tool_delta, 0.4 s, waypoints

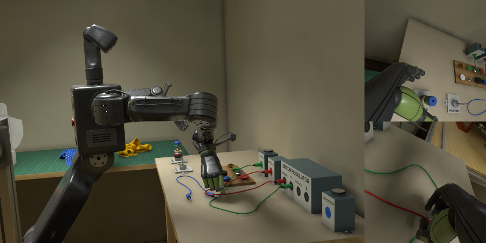R 119 452 1319, 21 98 0, -3 0 -100, 8, tips 18 31 106, 18 63 108, 7 43 74, -10 40 66, -22 39 59. L -44 278 1945, 3 51 -86, -83 -47 -30, 96, tips 15 12 123, 21 -106 124, 4 -106 125, -13 -107 122, -28 -104 102. Base. Camera 471, -1 14 99, 100 5 0

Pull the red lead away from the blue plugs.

R500498516501500500501t500500500i500500500m500500500r500500500l500500499 L500500500 B500500500
